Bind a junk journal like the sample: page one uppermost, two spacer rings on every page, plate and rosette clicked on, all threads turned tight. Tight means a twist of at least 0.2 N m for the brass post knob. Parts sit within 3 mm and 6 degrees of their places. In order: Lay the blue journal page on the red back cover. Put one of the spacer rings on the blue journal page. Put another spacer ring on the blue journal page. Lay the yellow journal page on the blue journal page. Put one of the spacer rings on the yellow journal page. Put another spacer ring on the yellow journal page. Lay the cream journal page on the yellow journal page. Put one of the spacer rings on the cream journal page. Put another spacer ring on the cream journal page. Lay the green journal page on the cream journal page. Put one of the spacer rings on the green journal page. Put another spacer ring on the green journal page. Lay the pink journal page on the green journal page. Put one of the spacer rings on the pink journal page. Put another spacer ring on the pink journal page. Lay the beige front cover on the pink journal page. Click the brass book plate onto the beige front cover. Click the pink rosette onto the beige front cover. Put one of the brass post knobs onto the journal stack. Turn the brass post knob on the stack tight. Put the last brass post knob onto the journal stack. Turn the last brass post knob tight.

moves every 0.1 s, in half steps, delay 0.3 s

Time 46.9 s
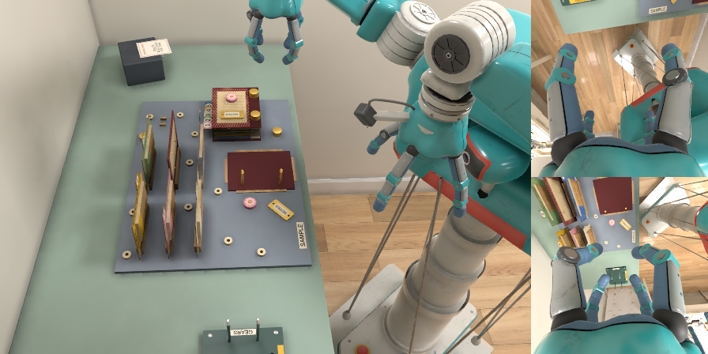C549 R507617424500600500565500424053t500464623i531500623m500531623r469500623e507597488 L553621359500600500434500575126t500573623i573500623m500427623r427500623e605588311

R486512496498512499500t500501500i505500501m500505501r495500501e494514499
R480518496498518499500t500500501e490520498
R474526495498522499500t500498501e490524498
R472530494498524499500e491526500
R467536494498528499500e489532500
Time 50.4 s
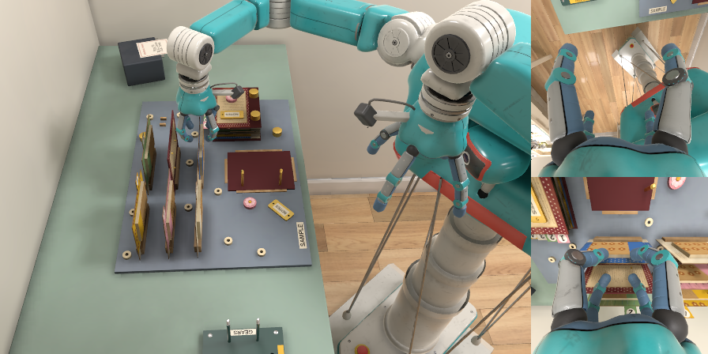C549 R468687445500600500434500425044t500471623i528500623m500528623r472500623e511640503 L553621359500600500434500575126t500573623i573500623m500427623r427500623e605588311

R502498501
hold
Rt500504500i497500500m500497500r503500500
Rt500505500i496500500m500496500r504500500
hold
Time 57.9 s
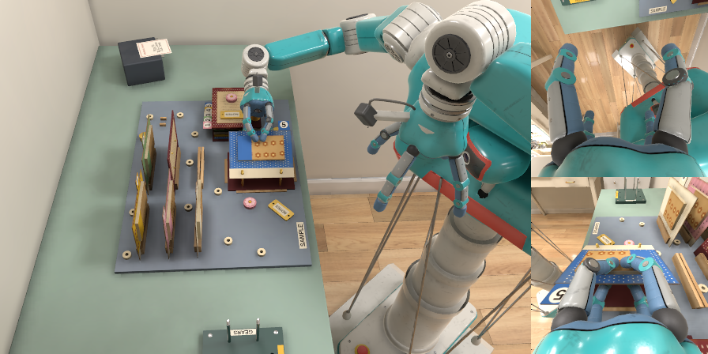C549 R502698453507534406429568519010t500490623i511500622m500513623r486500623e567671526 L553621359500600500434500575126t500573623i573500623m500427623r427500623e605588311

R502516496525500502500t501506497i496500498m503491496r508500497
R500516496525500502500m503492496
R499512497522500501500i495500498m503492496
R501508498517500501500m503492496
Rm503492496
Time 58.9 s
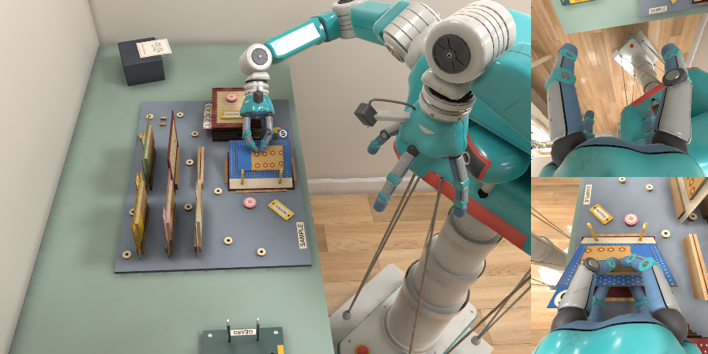C549 R502705452506561421428557539011t500490623i511500623m500514623r486500624e561661530 L553621359500600500434500575126t500573623i573500623m500427623r427500623e605588311

Rt500499500i501500500m500501500r499500500
Rt500498500i502500500m500502500r498500500
Rt500497500i504500500m500503500r497500500
Rt500496500i505500500m500504500r496500500
Rt500485500i513500500m500512499r488500499
Rt500483500i516500500m500515499r485500499
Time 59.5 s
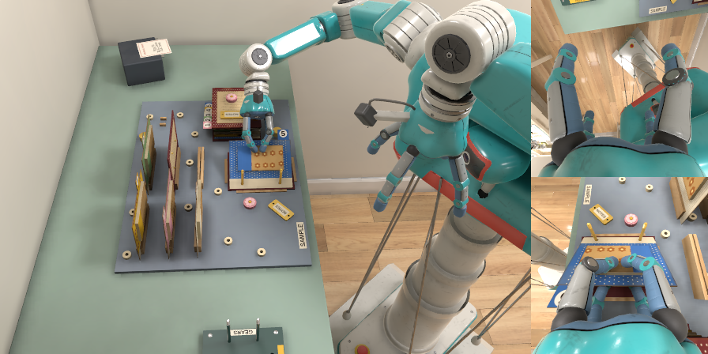C549 R502705452506561421428557539015t500488623i513500623m500516624r484500624e561661530 L553621359500600500434500575126t500573623i573500623m500427623r427500623e605588311

Rm500513500
Rr493500500
Rm500502500
Rm500499500
R500498500502500501500
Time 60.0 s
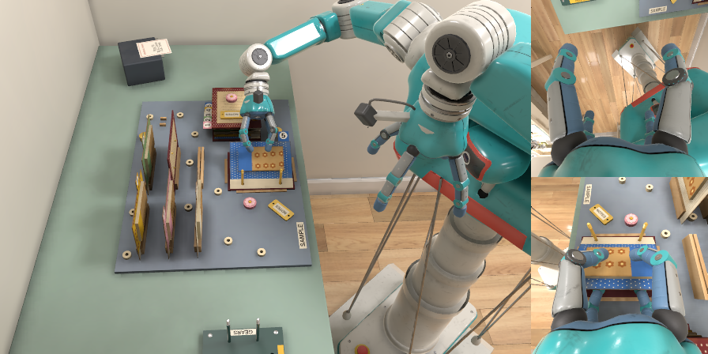C549 R502705452506561421428557539047t500470623i528500623m500531623r469500623e561661530 L553621359500600500434500575126t500573623i573500623m500427623r427500623e605588311

R500500500508500501500
R499502502514500502500
R499502502519500502500r501500500
R499500502522500501500
R499502502523500502500
R500502500523500503500r501500500
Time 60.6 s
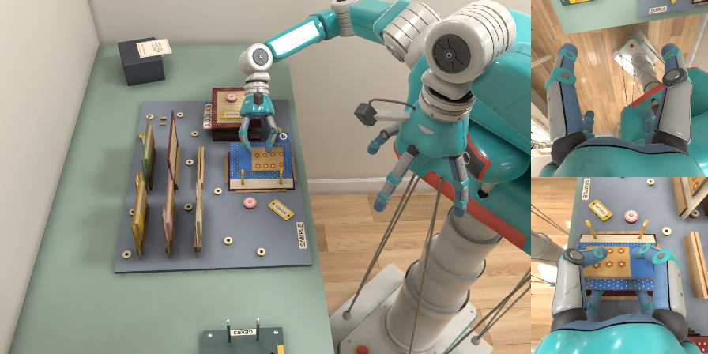C549 R502706452506567426427553543048t500469623i531500623m500531623r468500623e558658531 L553621359500600500434500575126t500573623i573500623m500427623r427500623e605588311

R502502501523500503500
R501502503523500503500
R498502504523500503500
R499502506523500502500
R499500513523500502500
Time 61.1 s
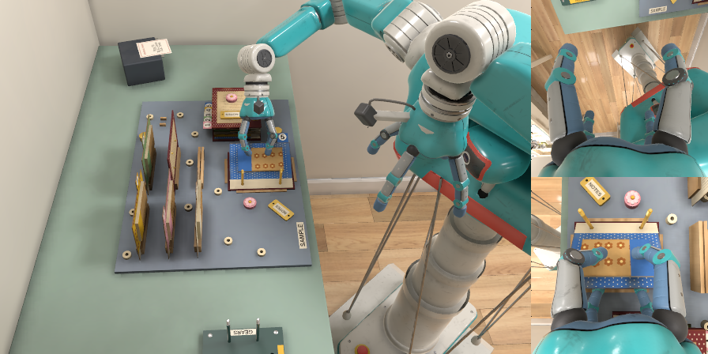C549 R502707452505580440426543552048t500469623i531500623m500531623r469500623e553650532 L553621359500600500434500575126t500573623i573500623m500427623r427500623e605588311

R499498522523500502500
R498498523521500503500
R498500519515500500500
R500498511509500500500
R501498503
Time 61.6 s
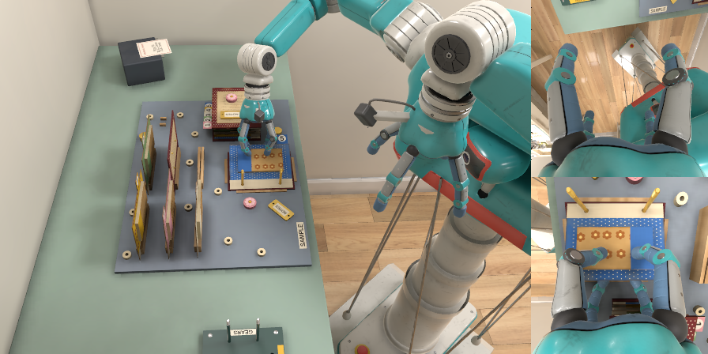C549 R502708456503591459425529560048t500469623i531500623m500531623r469500623e546642531 L553621359500600500434500575126t500573623i573500623m500427623r427500623e605588311

hold
hold
R502476501t500504500i497500500m500496500r504500500
R498454504t500505500i491500500m500495500r505500500
R483442514504496502500t500505500i496500500m500495500r505500500
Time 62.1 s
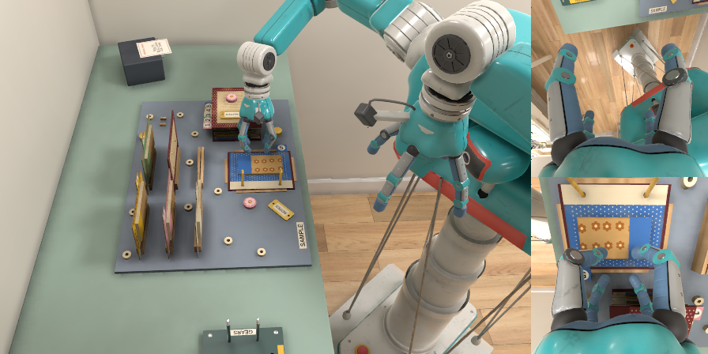C549 R501709458502594466425524562048t500469623i531500623m500531623r469500623e545639531 L553621359500600500434500575126t500573623i573500623m500427623r427500623e605588311

R462444527507492503500t500505500i496500500m500495500r505500500
R438466541510486502500t500505500i496500500m500495500r505500500e471472487
R425492550514484504500t500503499i496500499m500495499r505500499e461474480
R419506556515482505500t500512495i482500492m500482492r518500492e457476479
R419508556515482505500t500503499i496500499m500495499r505500499
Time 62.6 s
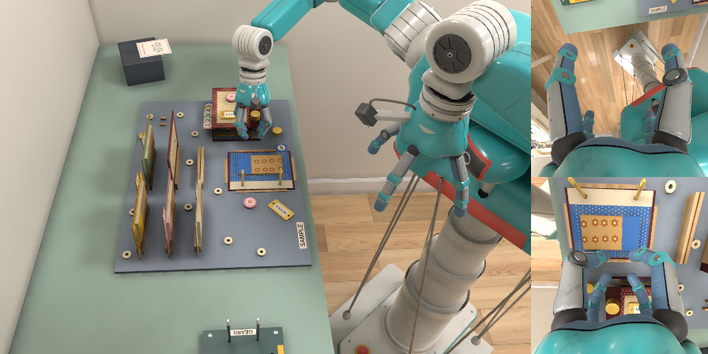C549 R497698461502595469423522560037t500475623i525500623m500526623r474500623e544635531 L553621359500600500434500575126t500573623i573500623m500427623r427500623e605588311

R417506555515482505500t500509497i488500495m500488495r512500495
R417508555515484505500t500495503i507500504m500508504r492500504
R419508556515484505500m500507503r493500503
R419508556515482505500
R422506553515482505500
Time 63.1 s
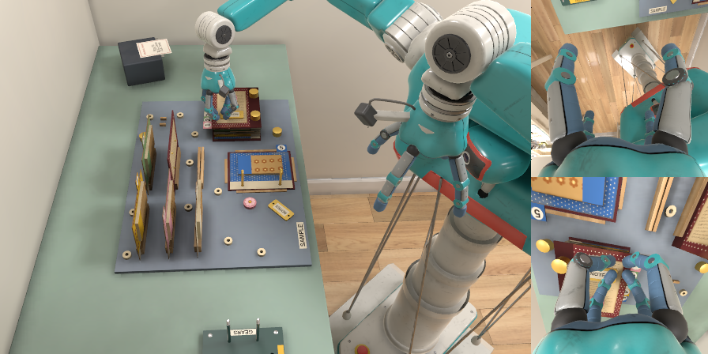C549 R476699476503598482414512549017t500484621i514500620m500514620r486500620e533629525 L553621359500600500434500575126t500573623i573500623m500427623r427500623e605588311

R429506547514484504500
R445506537512488503500
R463504525507492503500
R481500513504496502500
R494498504502498501500
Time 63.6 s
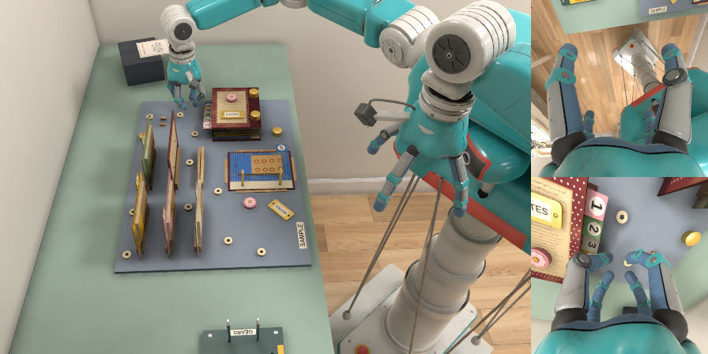C549 R454702491501600496407503536028t500479623i520500623m500521623r480500623e521633515 L553621359500600500434500575126t500573623i573500623m500427623r427500623e605588311

R500498500
hold
R502500501
R502518501
R502540501502502501500
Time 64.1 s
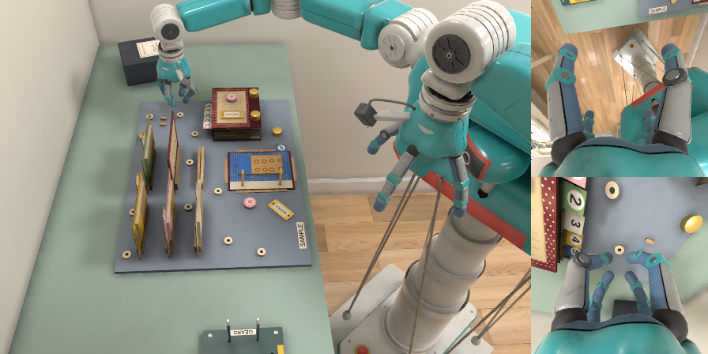C549 R448702495500600500405500532028t500479623i521500623m500521623r479500623e518636512 L553621359500600500434500575126t500573623i573500623m500427623r427500623e605588311

R500552500
R500552500
R502540501
R502526501
R501512503
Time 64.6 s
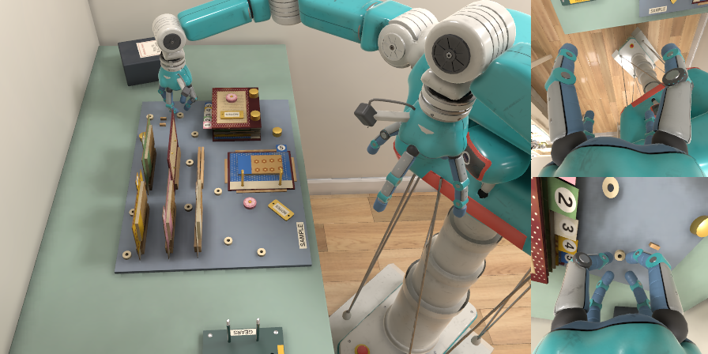C549 R448710495500600501406500533028t500479623i521500623m500521623r479500623e517641511 L553621359500600500434500575126t500573623i573500623m500427623r427500623e605588311

R502506501
hold
Ri501500500
Rt500504500i497500500m500497500r503500500
Ri496500500m500496500r504500500
